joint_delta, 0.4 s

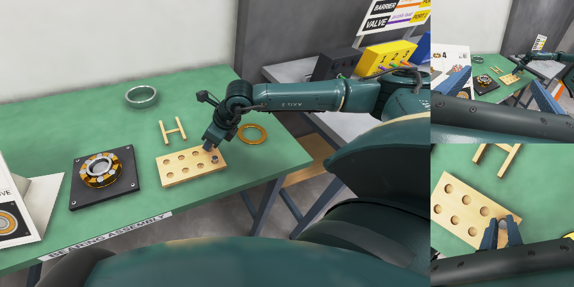R joints 62 64 -78 114 -114 60 19, 461 -241 40, 33 21 -92, 55 -83 1, 17. L joints -24 36 62 131 130 -78 139, 288 317 309, 56 -83 -7, -83 -56 3, 110. Torso joints 429. Base. Head -31 48. Camera 97 -41 496, 57 -35 -74, -52 -85 0

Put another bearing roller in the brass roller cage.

R518501512510520525499493 B500500500 E501499
